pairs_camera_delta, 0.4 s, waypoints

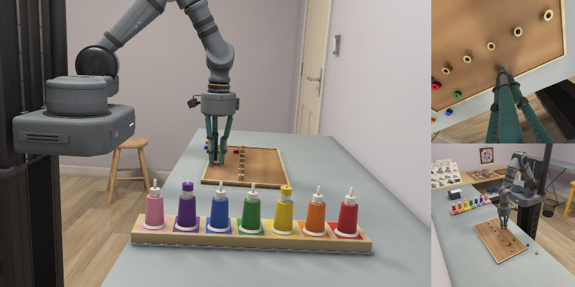R 1 47 1196, -4 97 22, 20 22 -95, 18. Base. Camera 335, 5 -97 -22

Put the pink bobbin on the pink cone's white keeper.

position x=-2 y=-64 z=-38 rotation rx=-0.2 ry=+6.6 rz=+1.4 grip=-6 | base forward=+0 left=+0 turn_left=+0.0
